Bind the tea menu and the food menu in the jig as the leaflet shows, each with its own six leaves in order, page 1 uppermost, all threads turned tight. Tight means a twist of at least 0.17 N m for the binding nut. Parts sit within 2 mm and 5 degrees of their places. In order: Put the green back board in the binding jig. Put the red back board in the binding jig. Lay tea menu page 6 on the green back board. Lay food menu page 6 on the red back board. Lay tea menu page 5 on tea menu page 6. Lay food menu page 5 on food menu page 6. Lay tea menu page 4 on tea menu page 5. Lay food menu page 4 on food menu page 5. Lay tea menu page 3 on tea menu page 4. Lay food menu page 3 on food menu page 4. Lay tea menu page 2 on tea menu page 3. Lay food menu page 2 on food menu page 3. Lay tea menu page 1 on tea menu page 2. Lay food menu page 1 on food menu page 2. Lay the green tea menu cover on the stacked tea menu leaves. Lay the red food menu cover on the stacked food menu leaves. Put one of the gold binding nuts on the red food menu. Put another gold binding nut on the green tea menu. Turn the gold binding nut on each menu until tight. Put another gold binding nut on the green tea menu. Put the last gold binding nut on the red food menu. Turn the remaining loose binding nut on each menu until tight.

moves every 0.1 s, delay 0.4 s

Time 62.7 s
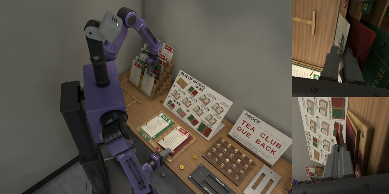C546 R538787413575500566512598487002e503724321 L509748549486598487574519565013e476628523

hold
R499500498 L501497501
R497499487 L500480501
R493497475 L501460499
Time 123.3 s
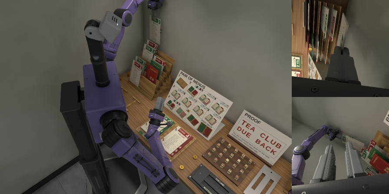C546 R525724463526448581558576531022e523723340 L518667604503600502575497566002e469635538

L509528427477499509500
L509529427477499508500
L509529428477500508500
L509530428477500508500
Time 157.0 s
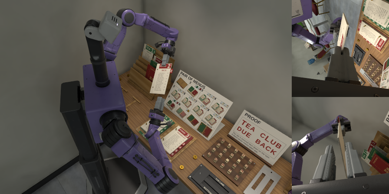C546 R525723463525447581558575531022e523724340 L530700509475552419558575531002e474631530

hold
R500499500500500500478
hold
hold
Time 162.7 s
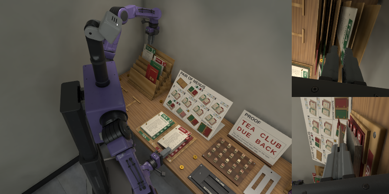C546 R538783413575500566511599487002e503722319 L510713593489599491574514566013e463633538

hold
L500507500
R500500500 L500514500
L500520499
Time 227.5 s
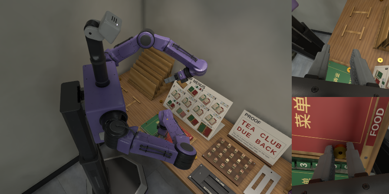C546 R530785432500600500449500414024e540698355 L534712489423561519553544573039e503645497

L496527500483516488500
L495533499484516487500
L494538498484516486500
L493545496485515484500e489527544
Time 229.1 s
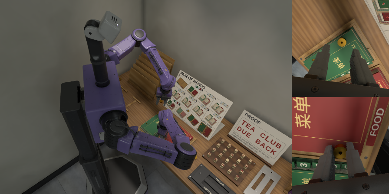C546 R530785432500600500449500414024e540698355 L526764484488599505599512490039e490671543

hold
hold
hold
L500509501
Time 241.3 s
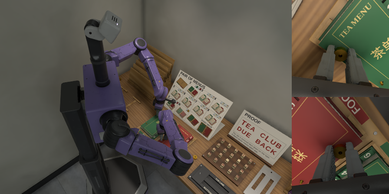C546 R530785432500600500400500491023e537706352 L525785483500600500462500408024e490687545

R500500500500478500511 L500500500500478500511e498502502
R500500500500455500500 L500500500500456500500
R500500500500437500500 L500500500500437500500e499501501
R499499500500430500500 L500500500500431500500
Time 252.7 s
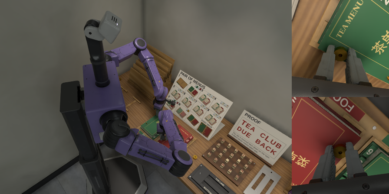C546 R530785432500600500400500501023e537707351 L525785483500600500453500412024e490688545

R499500500500425500500 L500499500500426500500e501499499
R500500500500425500500 L500500500500425500500
R500499500500425500500 L500500500500425500500e502498498
R500499500500425500500 L500500500500425500500
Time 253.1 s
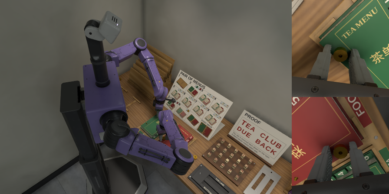C546 R530786432500600500407500464034e538704353 L525786483500600500490500401035e490687545

R500499500500425500500 L500500500500425500500e501498499
R500500500500426500500 L500500500500425500500
R500500500500426500500 L500500500500425500500e502498498
R500500499500426500500 L500500500500425500500
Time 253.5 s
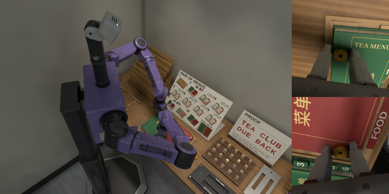C546 R530786432500600500465500406034e541697356 L525786483500600500567500426035e490687545

R500500499500425500500 L500500500500425500500e502498498
R500500499500425500500 L499500499500425500500
R500500500500425500500 L499500500500425500500e502498498
R500499500500425500500 L500499500500425500500
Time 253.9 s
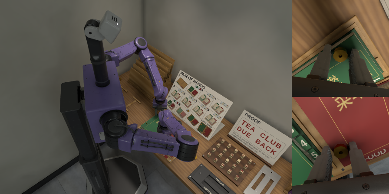C546 R530786432500600500546500411034e543689360 L525786483500600500600500500035e491685544

R500499500500425500500 L500499500500425500500e502498499
R500499500500425500500 L500499500500425500500
R501500500500425500500 L499500500499425500500e500498498
R500500500500425500500 L500500500499425500500
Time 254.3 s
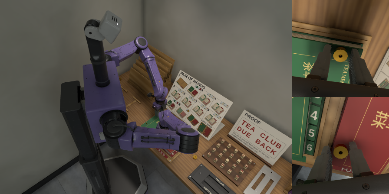C546 R530786432500600500597500474034e543682364 L525786482500600500567500574035e492684544

R500500500500425500500 L500500500499425500500e501497498
R500500500500433500483 L500500500500433500482
R500500500500472500500 L500500500500472500500e500501500
R500500500500517500500 L500500500500517500500
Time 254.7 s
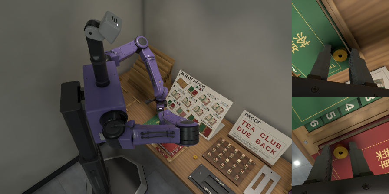C546 R530786432500600500584500555034e543676369 L525785483500600500489500599035e492683543

R500500500500553500500 L500500500500553500500e498506502
R500500500500569500500 L500500500500569500500
R500500500500574500492 L500500500500574500492e498506503
R500500500500575500500 L500500500500575500500
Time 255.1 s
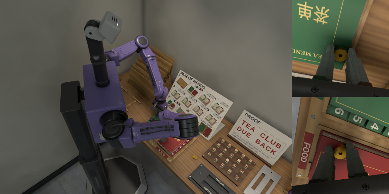C546 R530786432500600500526500596024e543672373 L525785483500600500426500568024e493682542

R500500500500575500500 L500500500500575500500e498505503
R500500500500575500500 L500500500500575500500
R500500500500575500500e500513491 L500500500500575500500e498505502
R500500500500575500500e499521484 L500500500500575500500e500503501
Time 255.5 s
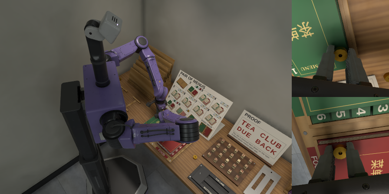C546 R530786432500600500579500561024e543676370 L525786483500600500482500598024e492683543

R499500500500575500500e499515488 L500500500500575500500e498505502
R499500500501575500500e497526482 L500500500500575500500
R499500500501575500500 L500500500500575500500
R500500500500575500500 L500500500500575500500e497504503
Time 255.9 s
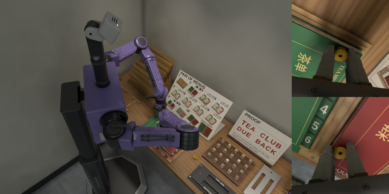C546 R530786432500600500598500482024e543681365 L525786482500600500561500579024e491684544

R500500499500575501500 L500500500500575500500
R500500500500575501500 L500500500500575500500e497504503
R500500500500575500500 L500500500500575500500
R500500500500575500500 L500500500500575500500e497503503
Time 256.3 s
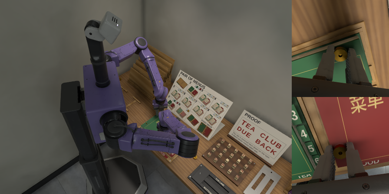C546 R530786432500600500553500415024e543688360 L525786482500600500600500508024e491685544

R500500500500575500500 L500500500500575500500
R500500500500575500500 L500500500500575500500e497506502
R500500500500575500500 L500500500500575500500
R500500500500571500500 L500500500500571500500
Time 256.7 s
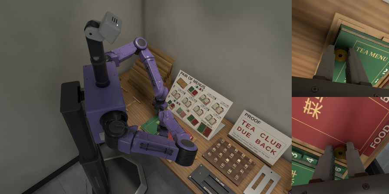C546 R530786432500600500472500404024e541696356 L525786482500600500573500431024e490686545

R500500500501551500500 L500500500500552500500
R500500500501529500500
hold
hold
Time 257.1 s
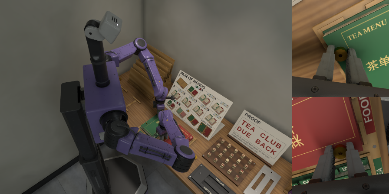C546 R530786432500600500410500457024e539703353 L525786483500600500498500400024e490688545

hold
hold
R500500500500477500510
R500500500500453500500 L500500500500497500510e498505501
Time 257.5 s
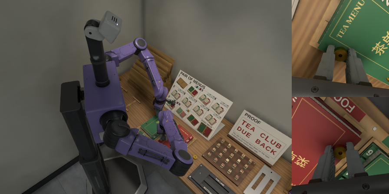C546 R530786432500600500400500500024e537706352 L525786483500600500454500411024e490687545

R500500500500434500500 L500500500500478500500
R500500500500427500500 L500500500500456500500
R500499500500426500500 L500500500500439500500e501499499
R500499500500425500500 L500500500500431500500
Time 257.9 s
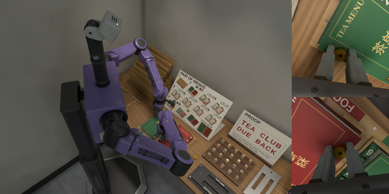C546 R530786432500600500400500497028e537706352 L525786483500600500454500411024e490687545

R500499500500425500500 L500500500500429500500e500500500
R500500500500425500500 L500500500500428500500
R500500500500426500500 L500500500500428500500e501499499
R500499500500426500500 L500500500500428500500
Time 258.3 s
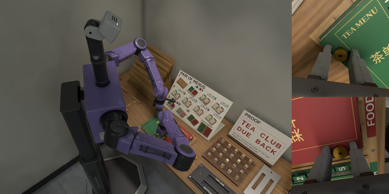C546 R530786432500600500430500429034e540699354 L525786483500600500489500401034e490687545

R500499500500425500500 L500500500500429500500e501496500
R500499500500425500500 L500500500500429500500
R500500500500425500500 L500500500500429500500e501499499
R500499500500425500500 L500499499500428500500
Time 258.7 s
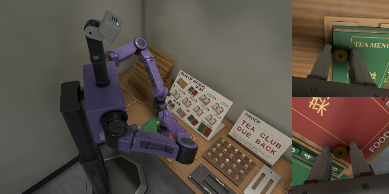C546 R530786432500600500506500400034e542692358 L525786483500600500563500423034e490687545

R500500500500425500500 L499500499500428500500e502498498
R500500500500425500500 L499500500500428500500
R500500499500426500500 L500500500500428500500e502498498
R500499500500426500500 L500500500500428500500
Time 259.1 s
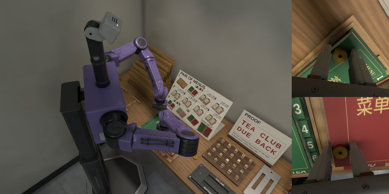C546 R530786432500600500578500437034e543685362 L526786483500600500600500491034e491686544

R500499500500425500500 L500500500500428500500e502498499
R500499500500425500500 L500500500500428500500
R500500500500425500500 L500500500500428500500e501498500
R500499500500425500500 L500499500500428500500
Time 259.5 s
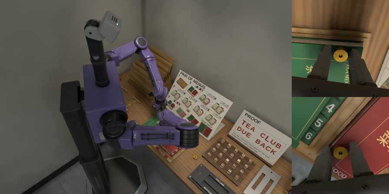C546 R530786432500600500599500516034e544679367 L525786482500600500575500566034e491684544

R499500500500425500500 L500499500500429500500e501498500
R500500500500425500500e497488512 L500500500499429500500
R500500500500425500500 L500500500499428500500
R500500499500433500482 L500500500500435500482
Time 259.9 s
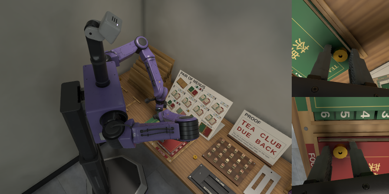C546 R530786432500600500554500584034e543673372 L525786482500600500505500600034e492683543

R500499500500472500500 L500499500500473500500e501498499
R500499500500517500500 L500500500500518500500
R500499500500553500500 L500499500500554500500e498504502
R500499500500569500500 L500499500500569500500
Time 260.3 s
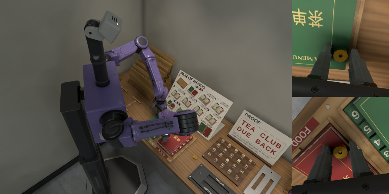C546 R530786432500600500474500597034e542669376 L525786483500600500432500573034e492683543

R500499500500574500500 L500499500500574500500e498505503
R500499500500574500500 L500499500500575500500
R500499500500575500500 L500499500500575500500e498504503
R499500500500575500500 L500499500500575500500
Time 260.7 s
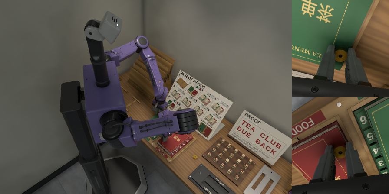C546 R530786432500600500467500595023e542668377 L525786483500600500428500570023e493682543

R500500500501575500500e501512491 L500499500500575500500e497505502
R500499500501575500500e501517485 L500499500500575500500
R500499500501575500500 L500499500500575500500
R500499500501575500500 L500499500500575500500
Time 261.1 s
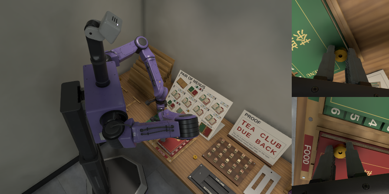C546 R530786432500600500547500588023e543673372 L525786483500600500503500600023e492684543

R500499500501575500500e500513489 L500499500500575500500e498502502
R500499500500575500500 L500499500500575500500
R500499500500575500500e501507495 L500499500500575500500e497505503
R500499500500576500500e497528482 L500499500500575500500
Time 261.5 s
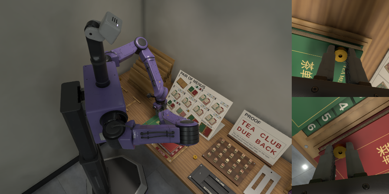C546 R530786432500600500597500524023e543678368 L525786483500600500576500565023e491685544

R500500500500576500500 L500499500500575500500
R500500499500576500500 L500499500500575500500e497502503
R500500499500576500500 L500499500500575500504
R500500499500576500500 L500499500500576500500e497504503
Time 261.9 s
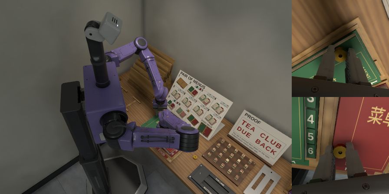C546 R530786432500600500583500445024e543682364 L525786482500600500599500487023e491686544

R500500500500576500500 L499499500499576500500
R499500500500572500500 L499500500500572500490e497503503
R499500500501552500500 L499500500500552500500
R499500500500529500500 L499500500500530500500
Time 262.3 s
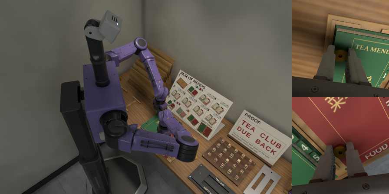C546 R530785432500600500514500401024e542692358 L526786482500600500558500418023e490687545

hold
hold
hold
hold
